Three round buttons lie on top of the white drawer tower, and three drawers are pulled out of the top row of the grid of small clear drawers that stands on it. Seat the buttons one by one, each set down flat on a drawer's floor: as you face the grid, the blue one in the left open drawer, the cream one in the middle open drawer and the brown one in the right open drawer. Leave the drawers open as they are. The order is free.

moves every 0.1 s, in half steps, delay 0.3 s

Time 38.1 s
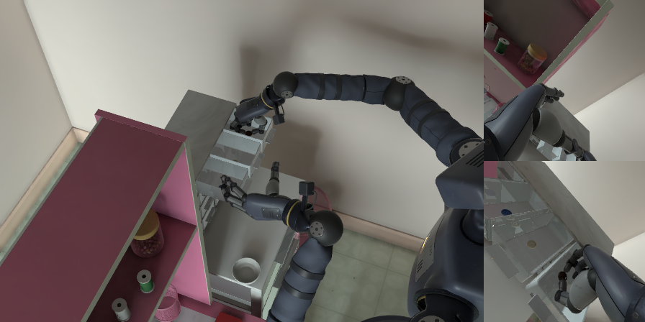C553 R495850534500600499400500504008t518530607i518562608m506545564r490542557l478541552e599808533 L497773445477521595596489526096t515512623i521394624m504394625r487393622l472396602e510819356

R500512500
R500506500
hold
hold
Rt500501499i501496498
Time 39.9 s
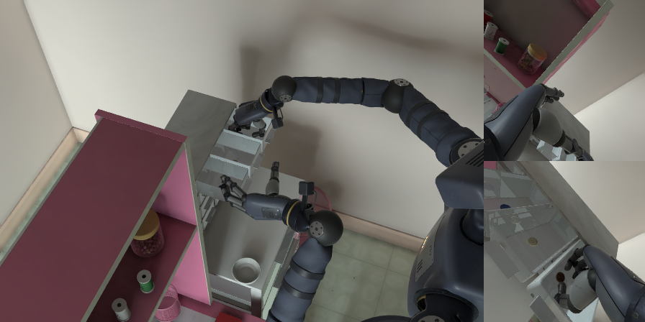C553 R495852534500600500400500504014t518526606i517566608m506544565r490542558l478541553e598809533 L497773445477521595596489526096t515512623i521394624m504394625r487393622l472396602e510819356

R505414493506500511500t500496500i500504500l500500502
R511420489509500521500t500496500i500504500m500500501r500500502
R517432485513500527500r500500502l500500502
R518440481516500530500t499495500i499505500r500500502
R515442482516500532500r500500502
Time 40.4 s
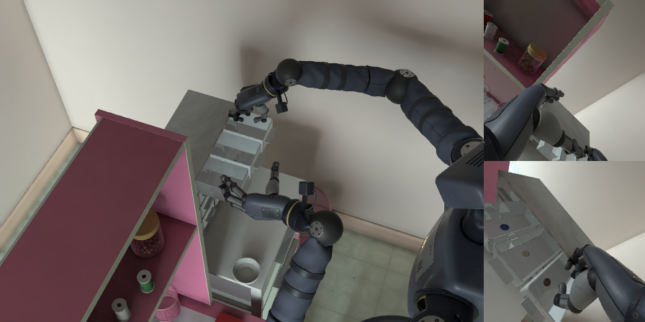C553 R496833533496600502400496504016t517525606i517569608m506543573r490541562l479539557e600801535 L497773445477521595596489526096t515512623i521394624m504394625r487393622l472396602e510819356

R514448486515500527500t499494501i499506500
R511456487512500524500
R509466488510500519500t499495503i499504503
R508474490508500514500
R504484495503498508500
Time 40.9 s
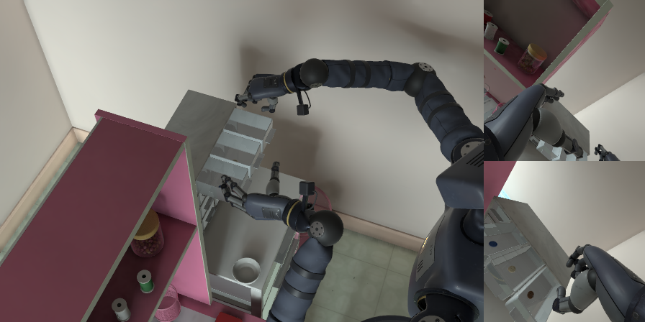C553 R499815529470594517405469502027t516518607i516576608m506543574r490541565l478539559e612800539 L497773445477521595596489526096t515512623i521394624m504394625r487393622l472396602e510819356

hold
R500500500500500500500
hold
hold
hold
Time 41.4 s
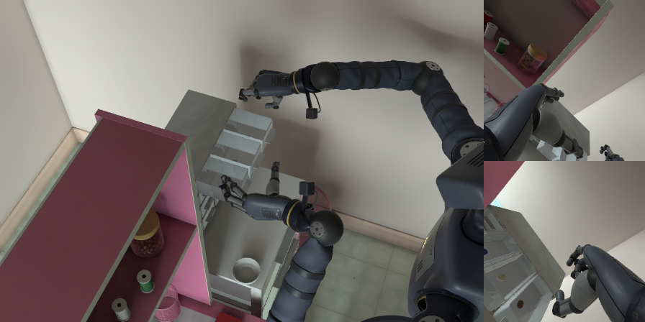C553 R500809528459589522409458499033t515513610i515580611m506543574r490541565l478539559e616799539 L497773445477521595596489526096t515512623i521394624m504394625r487393622l472396602e510819356

hold
hold
hold
R500500500
hold
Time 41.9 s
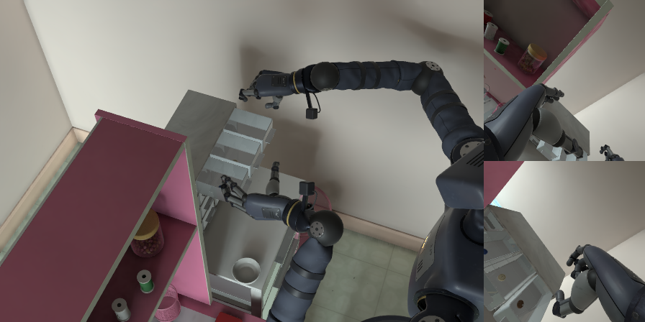C553 R500809528459589522409458499033t515513610i515580611m506543574r490541565l478539559e616799539 L497773445477521595596489526096t515512623i521394624m504394625r487393622l472396602e510819356

hold
hold
hold
hold
hold
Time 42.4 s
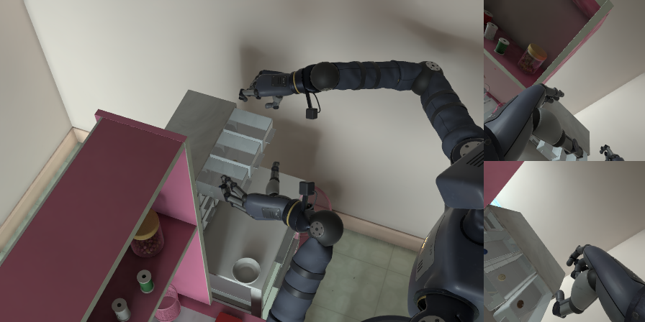C553 R500809528459589522409458499033t515513610i515580611m506543574r490541565l478539559e616799539 L497773445477521595596489526096t515512623i521394624m504394625r487393622l472396602e510819356

done
